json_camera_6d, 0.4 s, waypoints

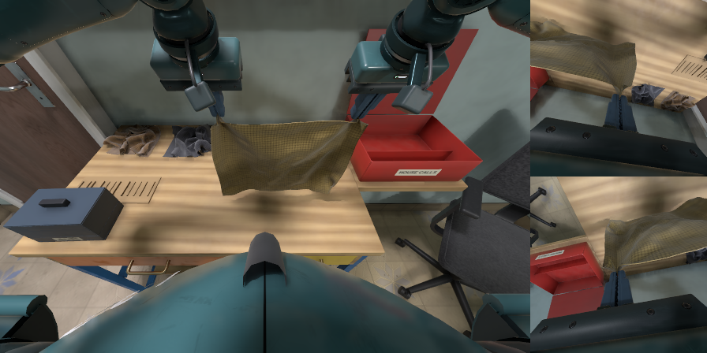R 179 -125 356, 0 28 96, -100 2 0, 2. L -90 -127 353, -1 28 96, -100 1 -1, 2. Base. Head 0 49. Camera 1287, 0 -66 -75
{"right": {"position": [0.179, -0.125, 0.356], "rotation": [0.016, 0.959, -0.282, -1.000, 0.015, -0.003], "gripper": 0.002}, "left": {"position": [-0.090, -0.127, 0.353], "rotation": [0.011, 0.961, -0.276, -1.000, 0.009, -0.009], "gripper": 0.002}, "base": [0.000, 0.000, 0.000], "head": [-0.001, 0.851]}

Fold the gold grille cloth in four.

{"right": {"position": [0.179, -0.106, 0.339], "rotation": [0.015, 0.959, -0.283, -1.000, 0.013, -0.010], "gripper": 0.000}, "left": {"position": [-0.090, -0.109, 0.336], "rotation": [0.001, 0.962, -0.274, -1.000, 0.000, -0.005], "gripper": 0.000}, "base": [0.000, 0.000, 0.000], "head": [0.011, 0.841]}
